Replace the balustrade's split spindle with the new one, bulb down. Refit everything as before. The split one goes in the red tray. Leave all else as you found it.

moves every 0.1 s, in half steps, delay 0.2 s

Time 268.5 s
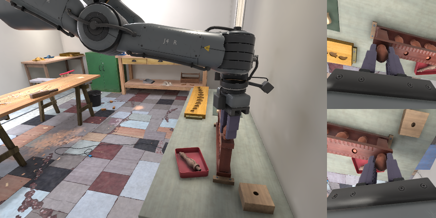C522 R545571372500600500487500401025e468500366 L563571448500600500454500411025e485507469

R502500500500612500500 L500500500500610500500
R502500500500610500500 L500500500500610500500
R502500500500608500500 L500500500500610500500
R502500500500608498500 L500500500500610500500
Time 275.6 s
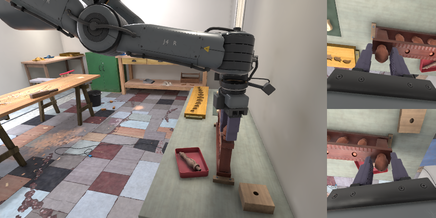C522 R545571372500600500525500403040e469497365 L563572448500600499491500400040e486504467

L500498498500480500500
R500500502
R498500502500502500460 L500502500500502500460
R500500500
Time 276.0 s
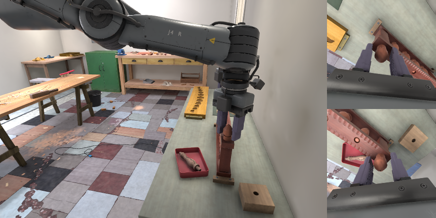C522 R545571372499600500558500419040e470495365 L563572448500600500527500404040e487501465

hold
hold
hold
hold
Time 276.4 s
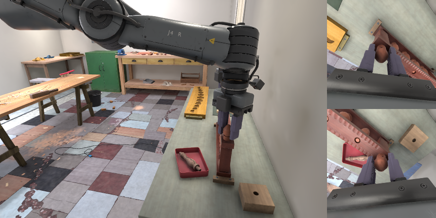C522 R545571372500600500558500419025e470495365 L563572448500600500527500404025e487501465

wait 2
R500500498500546498500 L500500500500546500500
R500500498500592498500e487528504 L500500500500592500500e489530520
R500500498500606500500 L500500500500606500500
R500500500500608500500e484530513 L500500500500608500500
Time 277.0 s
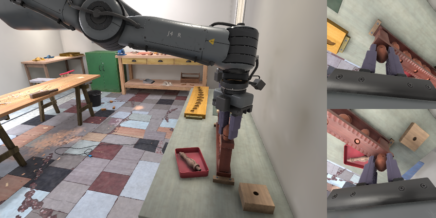C522 R545571372500600500527500404024e469498365 L563572448500600500493500400025e486504467

R500500500500610500500 L500500500500610500500
R500500500500610500500 L500500502500610500500
R500500500500608500500e479538522 L500500502500610500500
R500500500500608500500 L500500502500610500500
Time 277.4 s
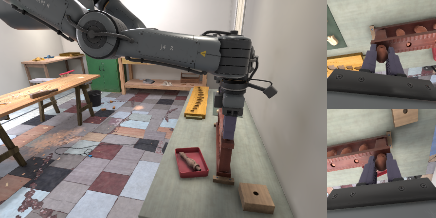C522 R545571372500600500448500415024e465504368 L563572448500600500422500437025e483511473

R500500500500610500500 L500500502500610500500
R500500500500610500500 L500500502500610500500
R500500500500608500500 L500500502500608500500
R502500500500608500500 L500500502500608500500
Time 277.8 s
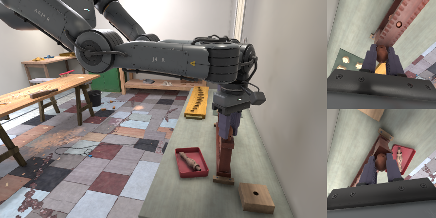C522 R545571372500600500404500471024e460512373 L563572447500600500400500505025e480516478

R502500500500608500500 L500500502500610500500
R502500500500608500500 L500500502500610500500
R502500500500608500500 L500500502500610500500
R502502500500608500500 L502500502500610500500
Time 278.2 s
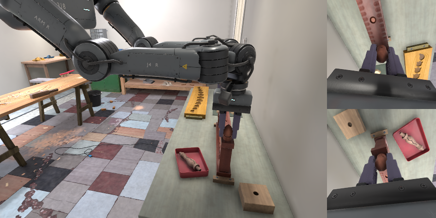C522 R545571372500600500414500551024e457517376 L563572448500600500436500577025e479518480

R502502500500608500500 L502500502500608500500
R502502500500608500500 L502500502500608500500
R502502500500608500500 L502500500500610500500
R502502500500608500500 L502500500500610500500
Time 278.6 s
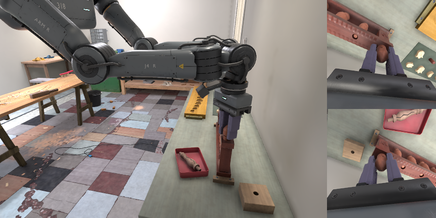C522 R545571372500600500490500599024e455518378 L563572448500600500524500597025e480518481

R504502499500608500500 L502500500500610500500e519484507
R504502499500608500500 L502500500500610500500
R504502499498608498500 L502500500500610500500
R502502498498608498500 L502500500500608500500
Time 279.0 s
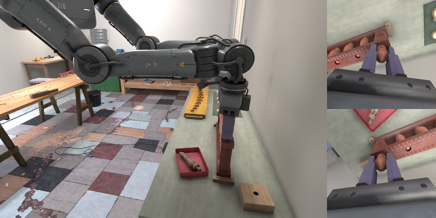C522 R545571372499600500558500581024e456518380 L563572448500600500582500557025e483515483

R502502498500608500500 L500500500500608500500
R502502498500608500500 L500500500500610500500
R502502498498608500500 L500500500500610500500
R502502498498608500500 L500500500500610500500
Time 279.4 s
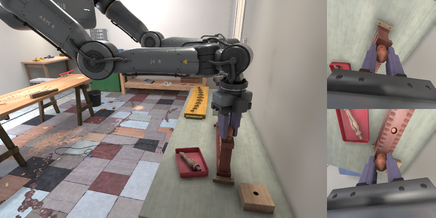C522 R545571372500600500600500501024e459515382 L563572448500600500595500468025e489509485

R502502498500608500500 L500500500500610500500
R502502498500608500500 L500500500500608500500
R502502498500608500500 L500500500500608500500
R500502498498602500500 L500500500500602502500
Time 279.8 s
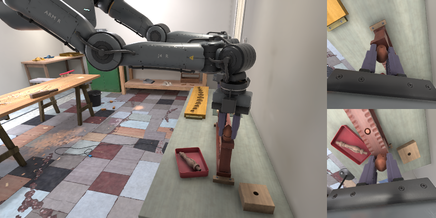C522 R545571372500600500576500435024e464509386 L563572448501600500549500413025e495501487

R500500498498566500500 L500500500500566502500
R500500498 L498500500500526500500
hold
R500500500500502500500
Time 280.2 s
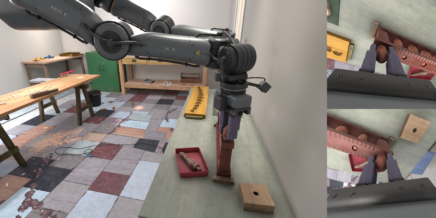C522 R545572372500600500528500404025e467504388 L564572448500600500494500400025e498497487

R500500500500502500521 L498500502500502500521
hold
hold
hold
hold
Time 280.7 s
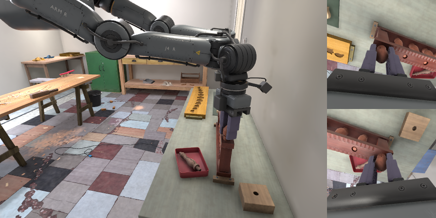C522 R545572372500600500527500404034e467504388 L564572448500600500493500400025e498497487

hold
L500500498
hold
hold
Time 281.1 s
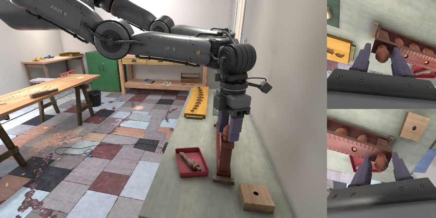C522 R545572372500600500526500404045e467504388 L563572448500600500492500400046e498497488

hold
R502480498500486500500e496504490 L500480500500486500500
R502462498500472500500e495510481 L500462500500472500500
R502456498500470500500e496508478 L502456500500470500500
R498462502500472500500e498504478 L500460500500472500500
R500462500500474500500e498502476 L501458496500474500500e497496484
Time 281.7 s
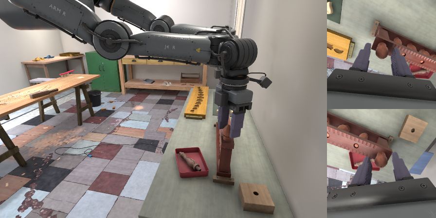C522 R546565372500600500541500409045e466505385 L563566448500600500508500400046e498496487

R500462500500474500500e495504472 L501458496500474500500e483518470
R500460498500472502500e493508469 L498464498500472502500e476526463
R498464500500474502500e493506471 L497468505500474502500e478518465
R498478500500484500500 L499480504502484500500e488508478
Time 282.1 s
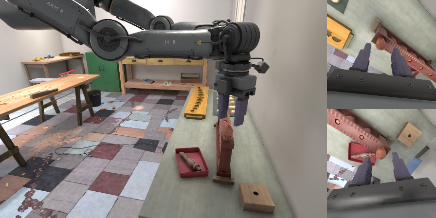C522 R546557372501600499557499418045e465506379 L564557447501600499526499403046e496498482

Le497504492
hold
hold
hold
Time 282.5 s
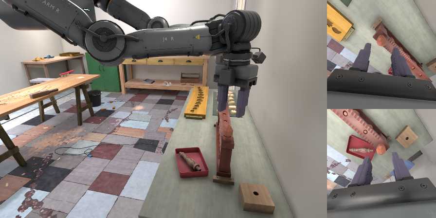C522 R545554372500600499565499424045e465507377 L563554448500600500535500406046e494500479

hold
hold
hold
hold
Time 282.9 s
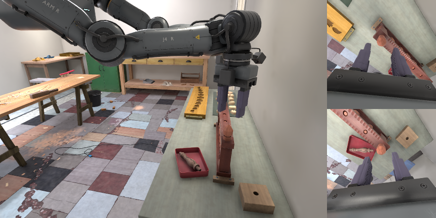C522 R545554372500600499565499424045e465507377 L563554448500600500535500406046e494500479

hold
hold
hold
hold
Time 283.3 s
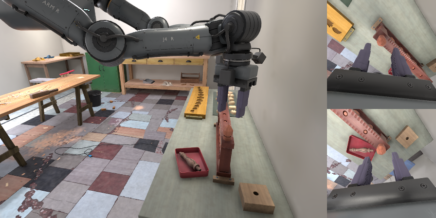C522 R545554372500600499565499424045e465507377 L563554448500600500535500406046e494500479

done
